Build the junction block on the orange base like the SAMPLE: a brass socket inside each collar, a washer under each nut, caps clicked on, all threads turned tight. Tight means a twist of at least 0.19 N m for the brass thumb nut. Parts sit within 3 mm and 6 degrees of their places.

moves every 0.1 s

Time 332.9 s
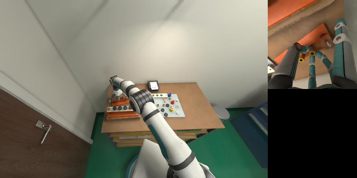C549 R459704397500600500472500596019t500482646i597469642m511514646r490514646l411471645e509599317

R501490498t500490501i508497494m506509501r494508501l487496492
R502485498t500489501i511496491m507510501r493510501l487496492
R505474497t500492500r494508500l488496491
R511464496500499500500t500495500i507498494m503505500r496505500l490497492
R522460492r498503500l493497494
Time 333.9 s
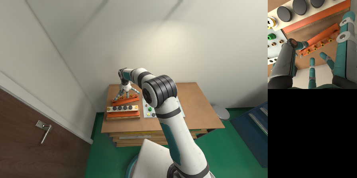C549 R481680390500600500467500594048t500468647i608465634m519526647r481526646l388463629e523568308

R551498482500496500500i504499496
R552498482500495499500i503499497
R552499483500495499500i503499497
R552499483499495500500
R551500482499496500500
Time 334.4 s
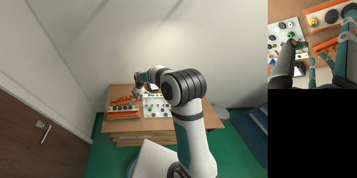C549 R512680380499600500458499591049t500468647i611464631m519526647r481526646l387463629e536556301

R551502482500496499500
R548509483500497499500
R543516486500498499500
R533524489500498499500
R523530492
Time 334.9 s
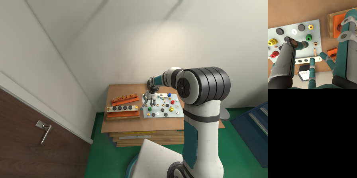C549 R534685373500600500453500588049t500468647i611464631m519526647r481526646l387463629e545553300

R513534494
R505534497500500500500
R502531498
R501526499
R500519499
